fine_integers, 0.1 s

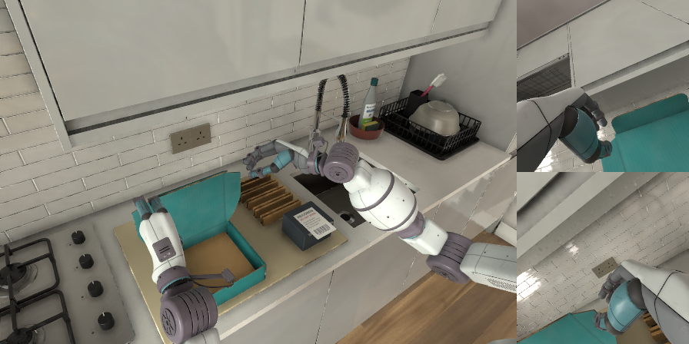R 822 137 257, 24 88 -40, 97 -25 2, 30, tips 21 33 153, 29 83 154, 6 83 154. L 735 438 280, 94 -4 -34, -34 -17 -92, 31, tips 21 -33 153, 30 -85 155, 6 -84 154. Camera 128 511 837, 69 -39 -60, -48 -88 2
82160,13711,25665,-17243,-13506,-11495,2998,2142,3302,15317,2939,8332,15431,590,8347,15400,73457,43771,27955,-15955,13839,-11674,3104,2102,-3296,15327,2959,-8482,15476,577,-8399,15427

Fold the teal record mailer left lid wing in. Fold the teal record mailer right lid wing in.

82119,13774,25658,-17248,-13512,-11492,3061,2132,3258,15314,2935,8339,15429,568,8292,15397,73516,45433,27878,-17310,14454,-12432,3054,2113,-3284,15324,2960,-8292,15473,552,-8364,15428
